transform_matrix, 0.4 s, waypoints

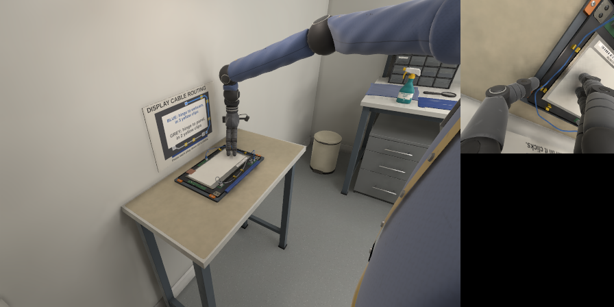R 936 -441 851, -4 7 -100, -62 78 8, 75, tips 0 -7 175, 15 90 178, -15 90 178. Base. Camera 164 330 1468, 61 -59 -52, -72 -70 -5
matrix: -0.782 -0.622 -0.041 0.936 -0.623 0.780 0.066 -0.441 -0.009 0.077 -0.997 0.851; gripper: 0.075; thumb: 0.000 -0.007 0.175; index: 0.015 0.090 0.178; middle: -0.015 0.090 0.178
base: 0.000 0.000 0.000

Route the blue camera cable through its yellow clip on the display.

matrix: -0.782 -0.622 -0.041 0.935 -0.623 0.779 0.066 -0.436 -0.009 0.077 -0.997 0.854; thumb: 0.000 -0.007 0.174; index: 0.015 0.090 0.179; middle: -0.015 0.090 0.179
